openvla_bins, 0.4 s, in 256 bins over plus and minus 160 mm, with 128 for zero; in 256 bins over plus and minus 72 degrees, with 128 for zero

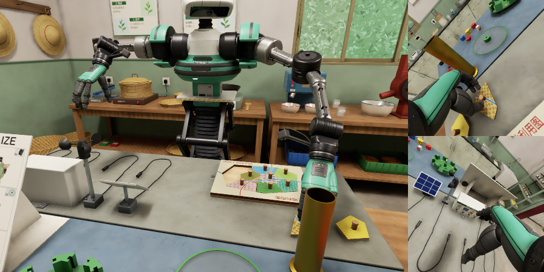R -392 -122 858, 1 94 34, -42 31 -85, 96, tips 15 -12 123, 21 106 124, 4 106 125, -13 107 122, -28 104 102. L 260 194 598, 0 94 35, 43 -32 84, 29, tips 15 -25 125, 24 -69 126, 6 -69 125, -10 -40 66, -21 -39 60. Base. Camera 445, -1 -94 -35

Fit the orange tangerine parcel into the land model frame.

128 128 128 128 128 128 255 128 128 128 128 128 128 128 128 128 128 128 128 128 128 128 129 142 133 127 128 128 30 128 125 128 128 133 128 128 132 128 128 128 128 128 128 128 128 128 128
